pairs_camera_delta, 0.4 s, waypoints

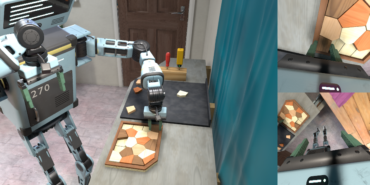R -301 9 780, 3 83 55, -64 44 -63, 110. L 86 183 1242, 4 83 55, -99 -4 12, 42. Base. Camera 877, -3 -83 -55

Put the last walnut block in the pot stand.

R: position x=+0 y=+0 z=+0 | L: position x=+0 y=+1 z=+1 rotation rx=-0.1 ry=+0.0 rz=+0.0 grip=+10 | base forward=+0 left=+0 turn_left=+0.0
